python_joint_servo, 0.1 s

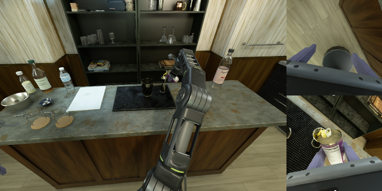R joints 79 19 27 55 -10 56 -67, 378 -812 148, 42 -41 -81, 1 -89 45, 52. L joints -32 27 -33 78 -6 80 4, 549 198 84, 0 0 -100, 0 -100 0, 110. Torso joints 538. Camera 28 -68 577, 52 -61 -61, -76 -65 0
right.servo_j([1.387, 0.335, 0.477, 0.957, -0.179, 0.979, -1.177])
right.gripper.move(0.052)
left.servo_j([-0.567, 0.475, -0.568, 1.363, -0.103, 1.388, 0.068])
left.gripper.move(0.110)
torso.move(0.538)

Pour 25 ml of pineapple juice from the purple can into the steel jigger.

right.servo_j([1.369, 0.324, 0.464, 0.974, -0.215, 0.967, -1.165])
right.gripper.move(0.043)
